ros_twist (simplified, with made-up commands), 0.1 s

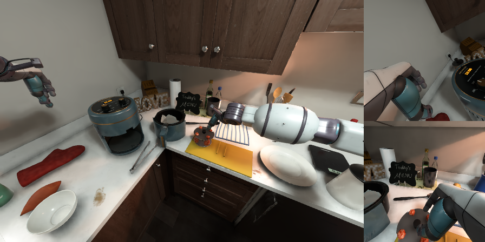R 752 -174 1064, 19 42 -89, 91 -42 0, 23, tips 22 28 153, 23 88 154, 9 54 92. L 599 549 1331, 22 13 -97, -82 -51 -25, 49, tips 22 -23 153, 30 -93 154, 6 -93 154. Base. Head 0 36. Camera 139 0 1547, 81 0 -59, 0 -100 0

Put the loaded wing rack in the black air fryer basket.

right_twist: {linear: {x: 0.026, y: 0.052, z: -0.072}, angular: {x: 0.00, y: 0.00, z: 0.00}}
right_gripper: {position: 0.024}
right_thumb: {thumb_x: 0.000, thumb_y: 0.000, thumb_z: 0.000}
right_index: {index_x: 0.000, index_y: 0.000, index_z: 0.000}
right_middle: {middle_x: 0.000, middle_y: 0.000, middle_z: 0.000}
left_twist: {linear: {x: 0.000, y: 0.000, z: 0.000}, angular: {x: 0.00, y: 0.00, z: 0.00}}
left_gripper: {position: 0.049}
left_thumb: {thumb_x: 0.000, thumb_y: 0.000, thumb_z: 0.000}
left_index: {index_x: 0.000, index_y: 0.000, index_z: 0.000}
left_middle: {middle_x: 0.000, middle_y: 0.000, middle_z: 0.000}
cmd_vel: {linear: {x: 0.000, y: 0.000}, angular: {z: 0.00}}
head: {pan: 0.00, tilt: 0.00}
